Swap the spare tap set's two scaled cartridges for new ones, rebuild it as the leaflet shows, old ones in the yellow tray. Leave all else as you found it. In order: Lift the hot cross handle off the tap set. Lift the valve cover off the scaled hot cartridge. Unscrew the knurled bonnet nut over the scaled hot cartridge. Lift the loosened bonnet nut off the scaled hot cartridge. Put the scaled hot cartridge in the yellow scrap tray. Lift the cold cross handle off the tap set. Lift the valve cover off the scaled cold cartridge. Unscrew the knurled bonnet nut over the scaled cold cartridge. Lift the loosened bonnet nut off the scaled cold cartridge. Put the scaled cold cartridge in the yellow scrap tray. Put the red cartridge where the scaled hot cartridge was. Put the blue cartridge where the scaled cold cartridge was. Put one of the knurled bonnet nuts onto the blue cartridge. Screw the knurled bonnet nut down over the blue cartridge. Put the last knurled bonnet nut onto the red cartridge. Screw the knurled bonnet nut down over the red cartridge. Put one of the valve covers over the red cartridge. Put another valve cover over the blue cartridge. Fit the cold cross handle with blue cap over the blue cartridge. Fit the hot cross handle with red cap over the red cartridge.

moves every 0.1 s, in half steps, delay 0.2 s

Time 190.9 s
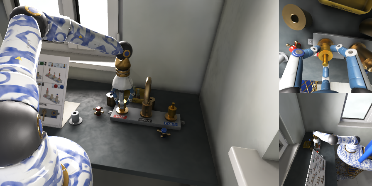C531 R487624430500600500573500432031t500477646i522510646m481513647e422534389

R500498500500608500500i485499494m508486494e490524505
R500498500500582500500i484503495m506482494
R500500500500538500500t500510496i485503496m505480494
R500500500500512500500
Ri484504495
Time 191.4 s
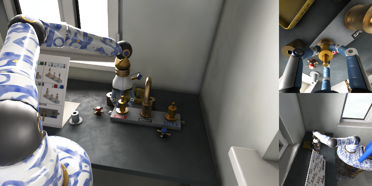C531 R487624430500600500505500400031t500476646i522508646m482515646e420539390

hold
R500500500500500500500t500505498i493500498m505493498
R498498499500498500500t500499500i500499500m501500500
Ri501500500m500501500
Rt500499500i501501500m498501500
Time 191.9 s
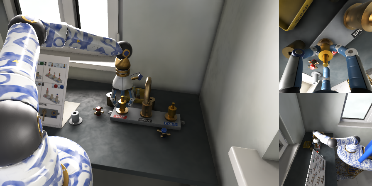C531 R487624430500600500506500400033t500476646i523509646m482516647e420539390

Rt500498500i501502500
Rt500497500i501502500m497501500
R501490498t500496500i503503500m495502500
R500474500t500491500i507507500m490503500
R500462503500492500500t500492500i507507500m490502500
R502456507500478500500t500494500m492501500
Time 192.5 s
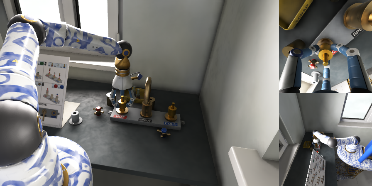C531 R487623430500600500506500400041t500471647i526511646m478518647e420537389

R499460523500468500500i502503500m496500500
R493474547500466500500m498499500e514502505
R476490567500466500500i500501500e513514509
R457506574500466500500e506524511
R446516564502466501500
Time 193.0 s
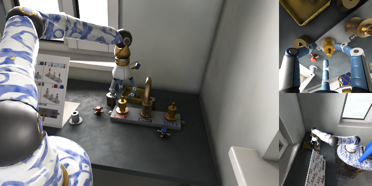C531 R486613437501600500530500405057t500464647i532518646m469519647e422535389

R445522545502466501500
R455526524502466501500
R472526510502466501500
R487520502502474501500
R497510500500488500500
